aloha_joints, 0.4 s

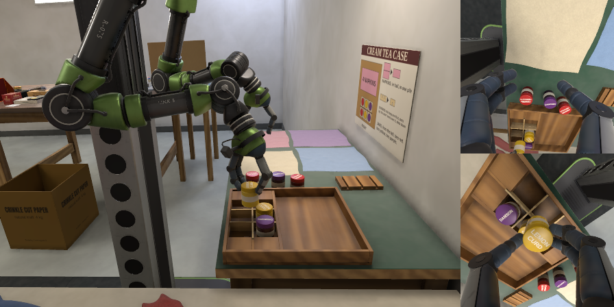R joints -13 -40 136 -32 -70 -125, 278 -235 123, 1 0 -100, -79 61 -1, 36, tips 0 -27 145, 12 26 146, -12 26 146. L joints -35 -31 138 -24 -74 -144, 309 119 162, 0 0 -100, 100 3 0, 61, tips 0 40 145, 12 -39 146, -12 -39 146. Torso joints 769. Base. Camera 279 -957 487, -6 93 -35, 100 5 -5
[-0.613, -0.533, 2.411, -0.411, -1.299, -2.509, 0.49, 0.000, 0.040, 0.145, 0.012, -0.039, 0.146, -0.012, -0.039, 0.146, -0.227, -0.697, 2.370, -0.562, -1.224, -2.182, 0.28, 0.000, -0.027, 0.145, 0.012, 0.026, 0.146, -0.012, 0.026, 0.146, 0.769, 0.000, 0.000, 0.000]

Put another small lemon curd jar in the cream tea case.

[-0.612, -0.533, 2.410, -0.411, -1.299, -2.510, 0.49, 0.000, 0.040, 0.145, 0.012, -0.039, 0.146, -0.012, -0.039, 0.146, -0.318, -0.763, 2.328, -0.615, -1.187, -2.039, 0.17, 0.000, -0.015, 0.142, 0.012, 0.015, 0.144, -0.012, 0.015, 0.144, 0.769, 0.000, 0.000, 0.000]
